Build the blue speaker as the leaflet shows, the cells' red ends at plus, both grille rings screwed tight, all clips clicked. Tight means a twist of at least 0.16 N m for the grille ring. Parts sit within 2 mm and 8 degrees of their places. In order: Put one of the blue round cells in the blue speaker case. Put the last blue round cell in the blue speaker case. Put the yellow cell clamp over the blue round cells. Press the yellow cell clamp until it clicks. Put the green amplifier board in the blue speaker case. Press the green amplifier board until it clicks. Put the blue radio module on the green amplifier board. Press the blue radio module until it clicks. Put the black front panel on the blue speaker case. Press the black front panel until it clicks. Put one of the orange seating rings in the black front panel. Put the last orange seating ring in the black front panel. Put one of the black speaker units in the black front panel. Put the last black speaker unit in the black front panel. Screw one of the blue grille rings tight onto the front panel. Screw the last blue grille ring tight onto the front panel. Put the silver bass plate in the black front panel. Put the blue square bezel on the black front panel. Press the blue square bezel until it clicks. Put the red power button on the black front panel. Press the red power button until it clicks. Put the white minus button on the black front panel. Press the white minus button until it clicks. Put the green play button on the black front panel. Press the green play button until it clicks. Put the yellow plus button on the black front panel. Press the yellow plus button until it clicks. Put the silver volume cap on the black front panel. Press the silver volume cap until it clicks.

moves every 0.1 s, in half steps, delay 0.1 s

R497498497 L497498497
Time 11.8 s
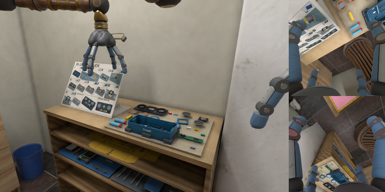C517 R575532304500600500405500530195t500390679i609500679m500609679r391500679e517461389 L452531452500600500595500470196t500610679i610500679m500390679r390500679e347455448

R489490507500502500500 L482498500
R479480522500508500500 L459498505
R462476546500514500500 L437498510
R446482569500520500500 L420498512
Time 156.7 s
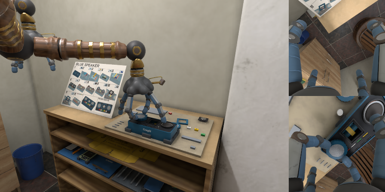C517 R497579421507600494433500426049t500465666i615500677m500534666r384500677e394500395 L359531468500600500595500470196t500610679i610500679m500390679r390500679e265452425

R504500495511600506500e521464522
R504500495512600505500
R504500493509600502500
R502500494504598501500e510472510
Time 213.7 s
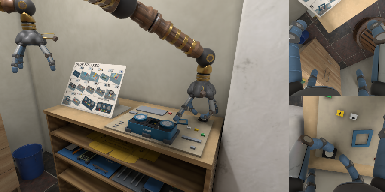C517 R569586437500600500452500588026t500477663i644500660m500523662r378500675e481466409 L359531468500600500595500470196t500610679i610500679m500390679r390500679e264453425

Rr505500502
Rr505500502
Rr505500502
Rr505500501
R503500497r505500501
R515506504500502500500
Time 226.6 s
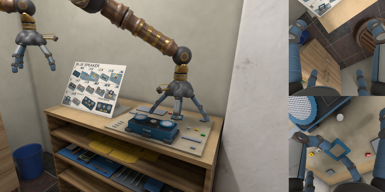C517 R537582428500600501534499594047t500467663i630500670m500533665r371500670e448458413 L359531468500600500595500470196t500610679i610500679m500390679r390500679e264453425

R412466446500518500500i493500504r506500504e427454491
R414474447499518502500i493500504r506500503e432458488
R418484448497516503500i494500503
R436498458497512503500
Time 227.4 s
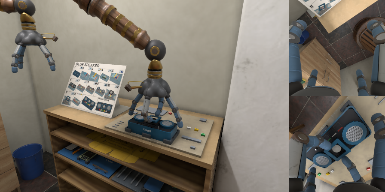C517 R512579413500600501549500587047t500467664i617500677m500533664r382500677e427448410 L359531468500600500595500470196t500610679i610500679m500390679r390500679e265453425

hold
hold
hold
R504508495502500501500
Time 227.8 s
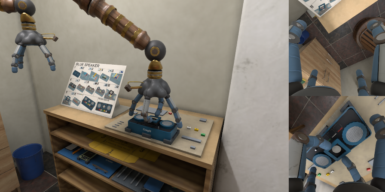C517 R511579413500600500549500587047t500467664i615500677m500533664r383500677e427448410 L359531468500600500595500470196t500610679i610500679m500390679r390500679e264453425

R505516494503500503500
R504512495
hold
R503500497
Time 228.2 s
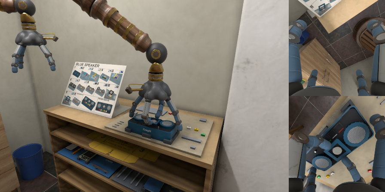C517 R512581413499600502549499587047t500467664i615500677m500533664r383500677e429449410 L359531468500600500595500470196t500610679i610500679m500390679r390500679e264453425

hold
Rt500504498m500495498r501500500
Rt500501499m500498499
R503498497t500499501m500500501r499500500
R503496497m500501502r499500500
R501496498
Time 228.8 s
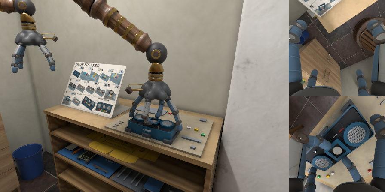C517 R512581413499600502549499587047t500466664i615500677m500533665r383500677e429449410 L359531468500600500595500470196t500610679i610500679m500390679r390500679e264453425

R500492497t500499502i513500494m500501501r488500494
R500488497i521500489m500501500r483500490
Rt500499501i517500490m500501500r483500490
Rt500499500i516500489r487500491
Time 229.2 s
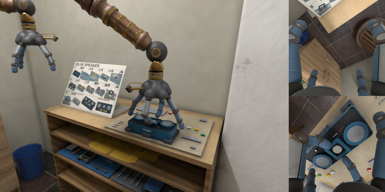C517 R512579413499600502549499587050t500465666i630500670m500535666r371500670e429447410 L359531468500600500595500470196t500610679i610500679m500390679r390500679e264453425

Ri512500491m500501500r488500491
Ri510500492r494500495
Rt500502498i505500495m500498497r492500493
Rt500509497m500493497
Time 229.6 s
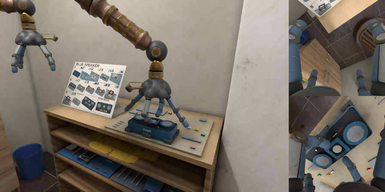C517 R512579413499600502549499587051t500464666i644500659m500535666r358500662e429448410 L359531468500600500595500470196t500610679i610500679m500390679r390500679e264453425

R500500497t500503499m501500500
R500502497498500499500t500503498i503500498m500494498r501500501
R501502498t500496499i505500495m500497499r500500499
R500502500498500499500t500503499m500493498
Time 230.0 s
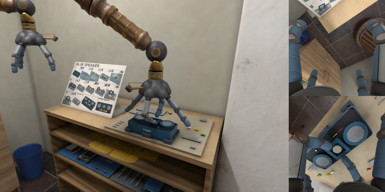C517 R512580413499600501549500587042t500469663i642500661m500531664r355500658e428448410 L359531468500600500595500470196t500610679i610500679m500390679r390500679e264453425

R500504500t500499500i503500497m500496498
R500512497t500507495i497500503m500486491r500500499
R501518496t500503500i501500500m500499500r495500496
R501522498t500504501
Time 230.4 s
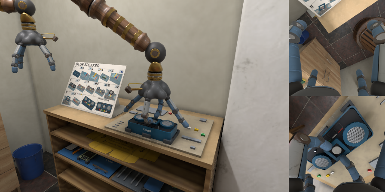C517 R512582413500600500549500587029t500472660i644500659m500521658r361500663e428450410 L359531468500600500595500470196t500610679i610500679m500390679r390500679e264453425

R503526500m500505505
R503534500
R503540503
R505540504
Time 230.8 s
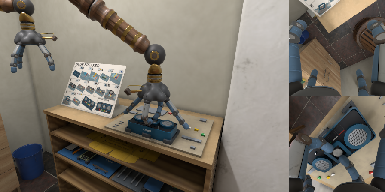C517 R511583412500600500549500587027t500475658i644500659m500522658r356500659e429451411 L358531467500600500595500470196t500610679i610500679m500390679r390500679e265453426

Rt500497504m500502503
Rt500504501i498500501m500492498r502500501
R504538501t500511497i494500505m500484491r506500505
R504532501t500513496m500482490
